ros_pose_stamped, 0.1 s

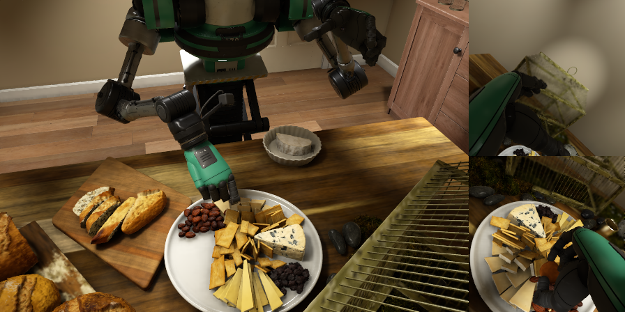R 614 -116 95, -5 21 -98, 96 27 1, 15, tips 17 26 107, 17 66 108, 6 45 64, -10 42 57, -22 41 53. L 574 107 406, 68 -72 -13, -73 -68 -7, 96, tips 15 12 123, 21 -106 124, 4 -106 125, -13 -107 122, -28 -104 102. Camera 1155 -220 653, -76 17 -63, 22 98 0
right_pose: {position: {x: 0.6140, y: -0.1164, z: 0.0955}, orientation: {x: -0.599, y: -0.794, z: -0.068, w: 0.082}}
right_gripper: {position: 0.0150}
right_thumb: {thumb_x: 0.0173, thumb_y: 0.0256, thumb_z: 0.1067}
right_index: {index_x: 0.0173, index_y: 0.0664, index_z: 0.1076}
right_middle: {middle_x: 0.0061, middle_y: 0.0449, middle_z: 0.0644}
right_ring: {ring_x: -0.0103, ring_y: 0.0420, ring_z: 0.0575}
right_little: {little_x: -0.0217, little_y: 0.0410, little_z: 0.0525}
left_pose: {position: {x: 0.5742, y: 0.1069, z: 0.4057}, orientation: {x: 0.678, y: -0.322, z: 0.616, w: 0.239}}
left_gripper: {position: 0.0960}
left_thumb: {thumb_x: 0.0150, thumb_y: 0.0120, thumb_z: 0.1231}
left_index: {index_x: 0.0211, index_y: -0.1056, index_z: 0.1242}
left_middle: {middle_x: 0.0040, middle_y: -0.1062, middle_z: 0.1253}
left_ring: {ring_x: -0.0126, ring_y: -0.1069, ring_z: 0.1215}
left_little: {little_x: -0.0281, little_y: -0.1044, little_z: 0.1022}

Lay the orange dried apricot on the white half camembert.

right_pose: {position: {x: 0.5755, y: -0.0758, z: 0.0952}, orientation: {x: -0.582, y: -0.806, z: -0.065, w: 0.088}}
right_gripper: {position: 0.0110}
right_thumb: {thumb_x: 0.0171, thumb_y: 0.0268, thumb_z: 0.1050}
right_index: {index_x: 0.0178, index_y: 0.0623, index_z: 0.1061}
right_middle: {middle_x: 0.0061, middle_y: 0.0449, middle_z: 0.0643}
right_ring: {ring_x: -0.0105, ring_y: 0.0417, ring_z: 0.0577}
right_little: {little_x: -0.0211, little_y: 0.0401, little_z: 0.0533}
left_pose: {position: {x: 0.5740, y: 0.1070, z: 0.4058}, orientation: {x: 0.678, y: -0.322, z: 0.616, w: 0.239}}
